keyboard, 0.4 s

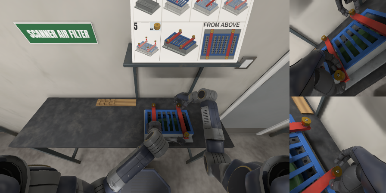R 240 588 432, -1 100 0, -48 0 88, 41, tips 15 19 124, 24 74 125, 6 75 125, -10 41 66, -22 39 59. L 62 586 224, 0 100 0, -8 0 -100, 37, tips 15 -21 124, 23 -73 126, 6 -73 125, -10 -41 66, -21 -39 59. Base. Head 0 49. Camera 685, 0 75 66, 100 0 0

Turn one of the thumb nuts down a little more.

L> f1 q2 x2 thumb 0 -2 -1 index 0 3 -1 middle 0 2 -1
